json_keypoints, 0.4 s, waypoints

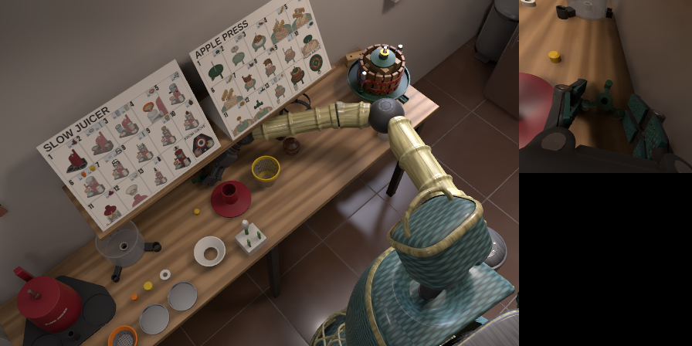R 854 230 792, 9 74 -67, 99 -11 0, 70. Base. Camera -47 446 2323, 45 -22 -87, -52 -85 -5
{"arm": {"points": [843.3, 141.1, 872.2, 809.0, 235.2, 792.2, 898.6, 225.0, 792.5]}, "base": [0.0, 0.0, 0.000]}

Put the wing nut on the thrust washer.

{"arm": {"points": [780.7, 17.9, 938.1, 765.5, 125.1, 874.2, 838.9, 109.1, 874.0]}}
